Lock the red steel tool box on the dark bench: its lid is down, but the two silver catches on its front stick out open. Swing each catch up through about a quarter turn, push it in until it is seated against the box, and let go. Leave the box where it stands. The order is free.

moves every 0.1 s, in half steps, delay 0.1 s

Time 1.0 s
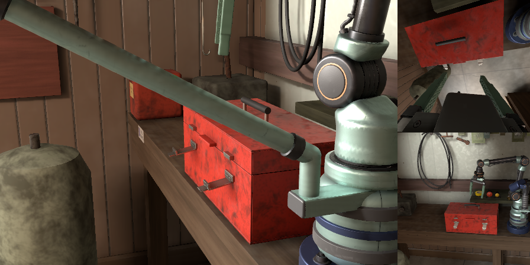C515 R505524478491599512503513401080

hold
R488514507504488502500
R470534517511468501500
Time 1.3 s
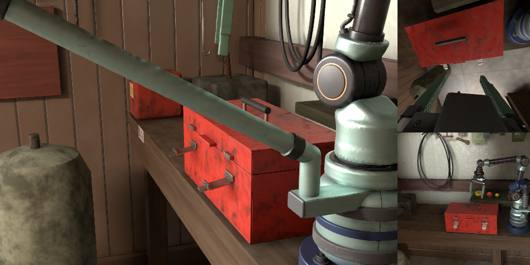C515 R504525478490599513506514401080

R451554525518448503500
R433568532527436504500
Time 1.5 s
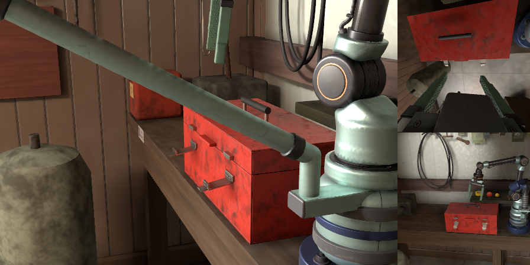C515 R500529480488598516518518403080

R424574537531432503500
R421574537533432502500
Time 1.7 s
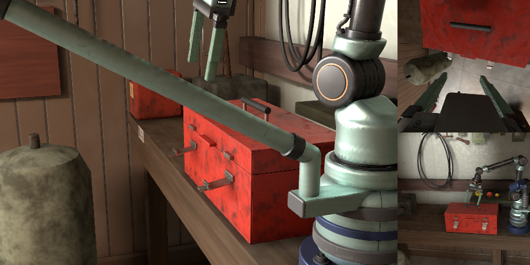C515 R493537484482596522540527413080

R420574538534434500500
R418574536537434501500
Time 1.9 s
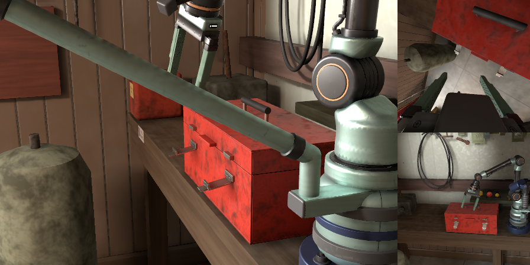C515 R483547489474592529564539434080

R420574535538436499500
R423574535541438497500
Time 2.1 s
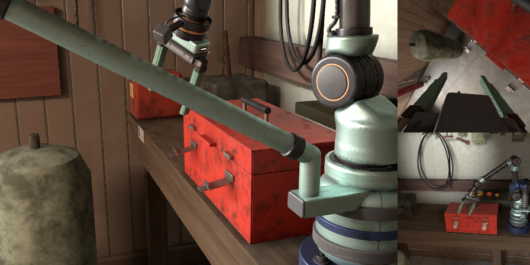C515 R475555493467588534578546457080

R427576537542438494500
R431578536544438490500
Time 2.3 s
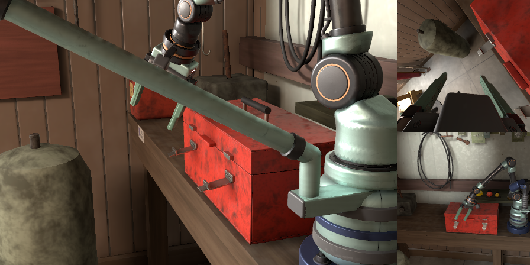C515 R469561496462584538584549476080

R446570532541444487500
R468558524534454485500
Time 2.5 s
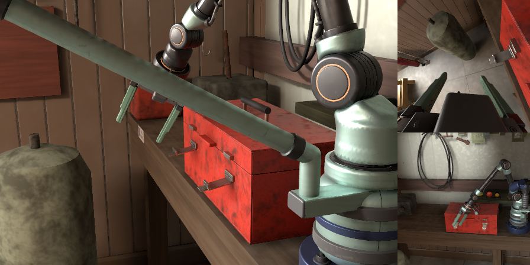C515 R461572500456579542589545508080

R484536516521470488500
R495516507509488495500
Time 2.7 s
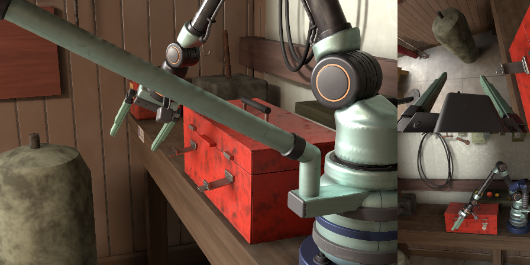C515 R459576501455578543589540521080

hold
R502500499500500500500
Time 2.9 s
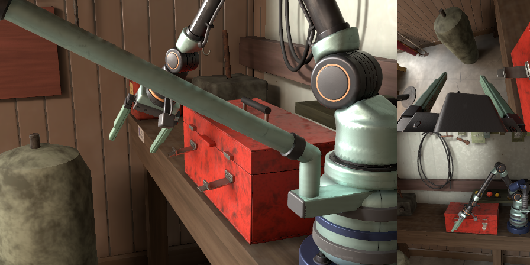C515 R459576502454577544589539525080

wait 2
R515522506500504500500
R540558514500508500500
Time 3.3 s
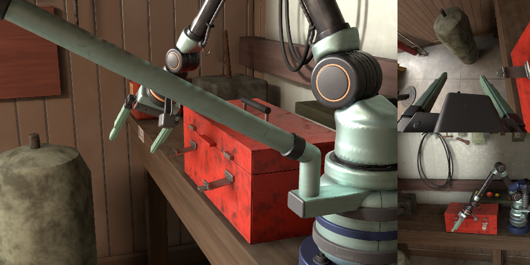C515 R459577502454577544589539525080

R543570524500510500500
R522558533500508500500
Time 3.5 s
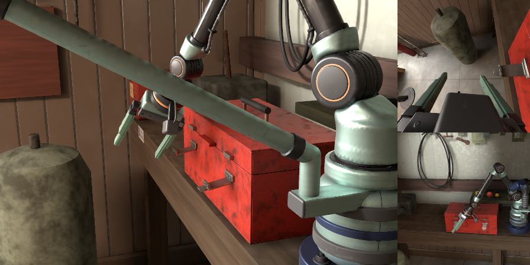C515 R463582503455577545589539522080

R507526531500506500500
R504494515
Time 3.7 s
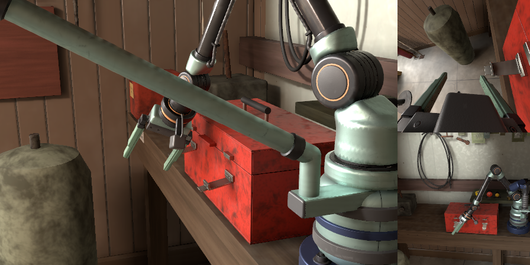C515 R466589507457577547590539519080

R503470503
R497458497
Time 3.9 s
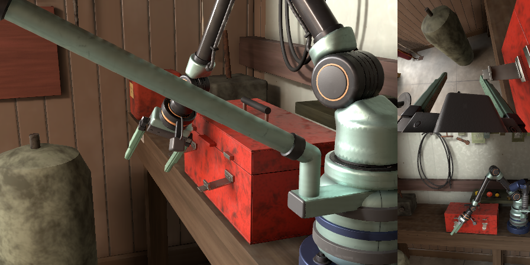C515 R466588508457577547590539518080

R499452498
R504448502
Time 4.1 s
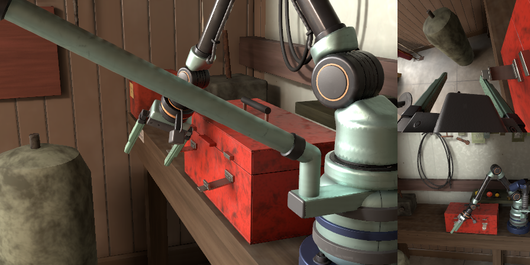C515 R466583508457577547590539518080

R511446504
R516450507500504500500
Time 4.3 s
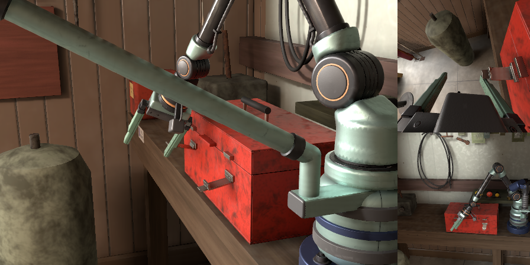C515 R466577508458577547590539518080

R523452509500506500500
R530454514500506500500
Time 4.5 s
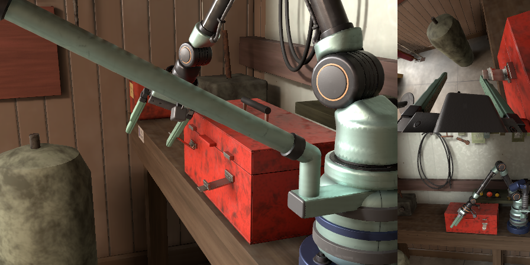C515 R468573508458577547591539517080

R536462515502508499500
R540474517501508502500
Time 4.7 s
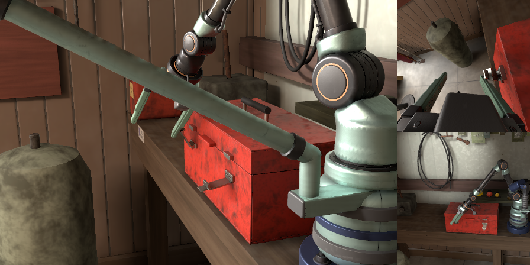C515 R471568509459578548591539515080

R533490514500508500500
R523500509
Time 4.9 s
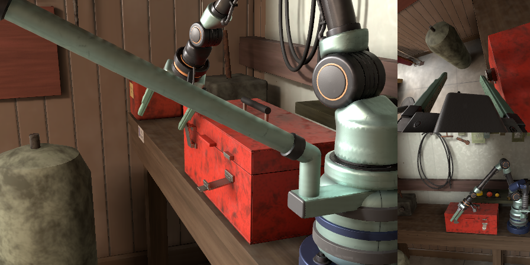C515 R475565511461577550591539511080

R516504507
R511504504
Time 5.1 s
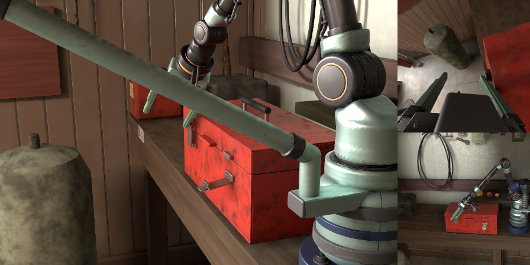C515 R477565512461577551591539510079

R507504502500502500500
R507504502
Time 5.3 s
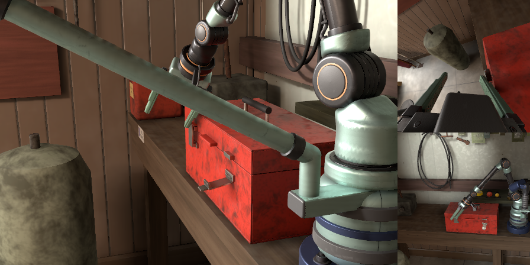C515 R477565512462577551592539510079

hold
R497504497499498498500
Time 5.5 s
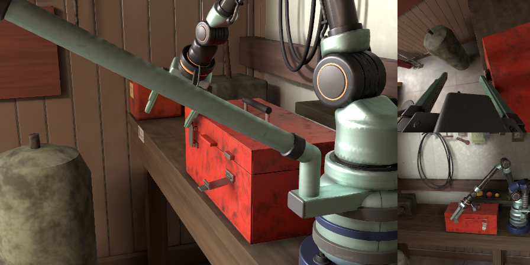C515 R477565512461577551591540510079

R484502493499494498500
R476506474493486488500
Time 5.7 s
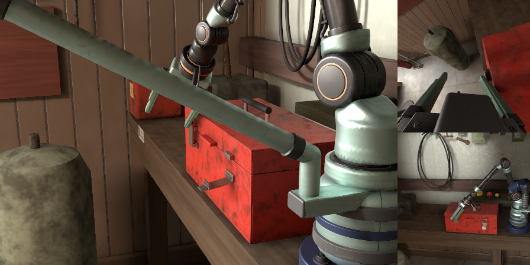C515 R477565512461577551591539510080

R475514448480478473500
R483524429468472461500
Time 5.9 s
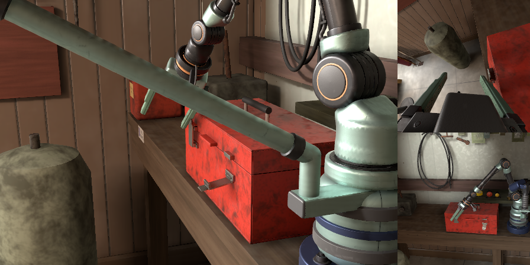C515 R474566509463581545593534514080

R492528421463468455500
R501530419461466452500
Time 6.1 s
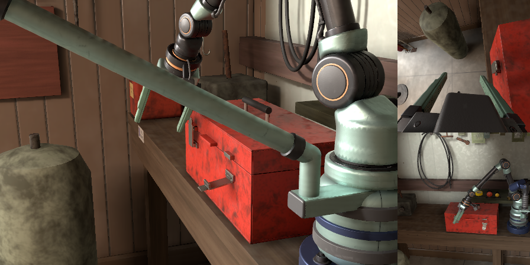C515 R472568501472591531595522521080

R506530420458466452500
R510528421459468453500
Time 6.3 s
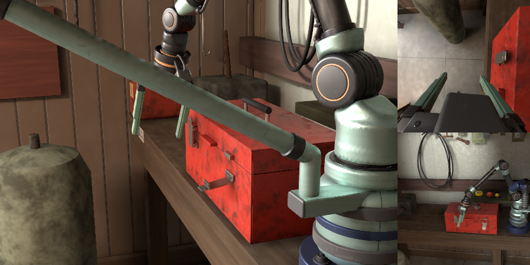C515 R473572493486598514595509531080

R515528420457468455500
R519528422459466456500
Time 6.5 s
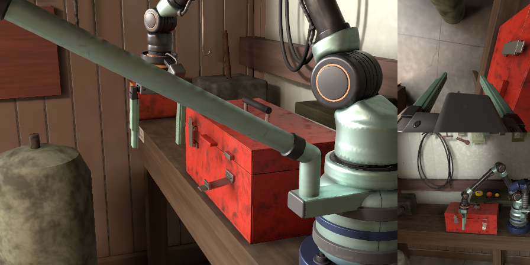C515 R474575484502600498591499542080

R523526427457464458500
R527526429456464459500
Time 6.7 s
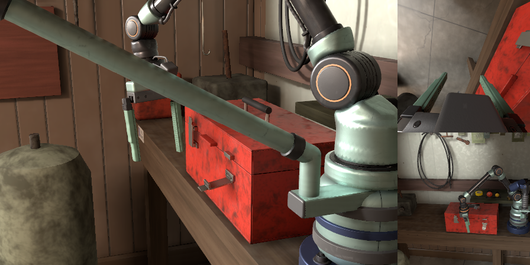C515 R476578476519597484584492554080

R530526426454464460500
R529524432460464468500
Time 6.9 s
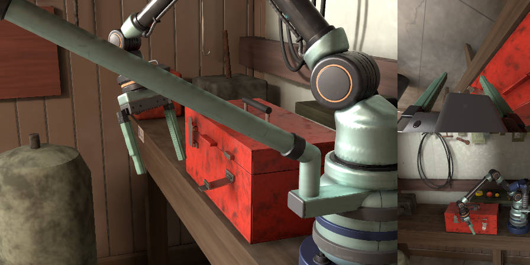C515 R478580470532591475577490563080

R529522445468470480500
R522516464480480491500
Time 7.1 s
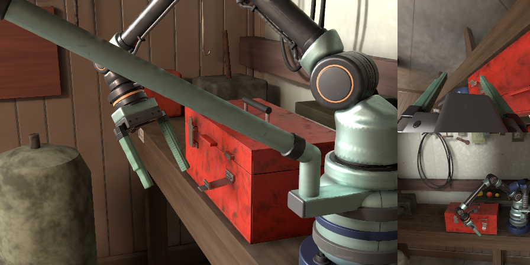C515 R482583461549580466564492576080

R510506487492492496500
hold
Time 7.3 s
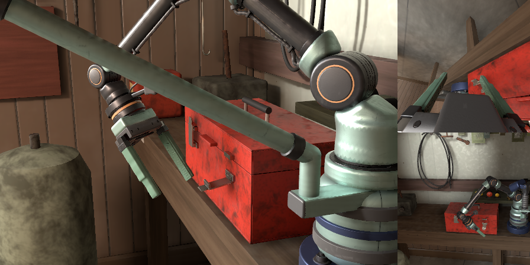C515 R484584457554577465559495580080

R501500502
hold
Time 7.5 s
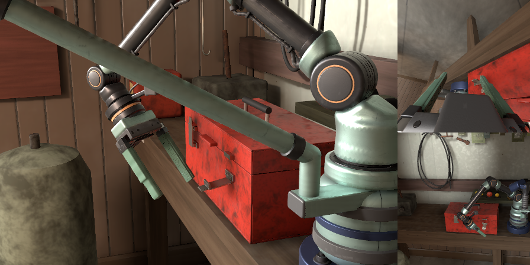C515 R484584457554576465559495580080

R507522489500498500500
R518554472500494500500
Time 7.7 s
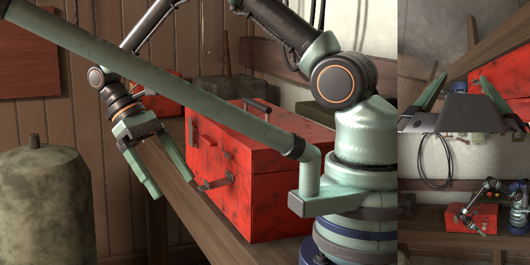C515 R484585457554577465559495580080

R528566464
R534554469
